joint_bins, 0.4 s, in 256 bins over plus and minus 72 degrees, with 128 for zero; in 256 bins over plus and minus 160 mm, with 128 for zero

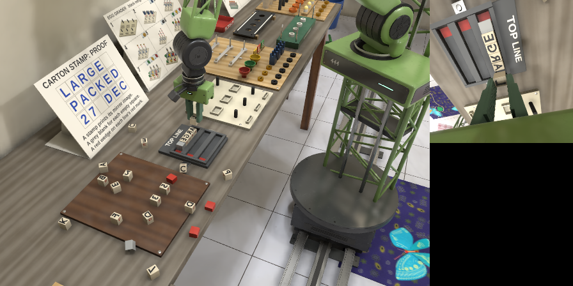R joints 13 44 121 1 15 -40, 718 -155 876, 0 0 -100, 44 -90 0, 21. Torso joints 708. Base. Camera 1262 670 1611, -46 -61 -64, -80 60 0

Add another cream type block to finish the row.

128 128 129 127 127 127 27 128 128 128 128
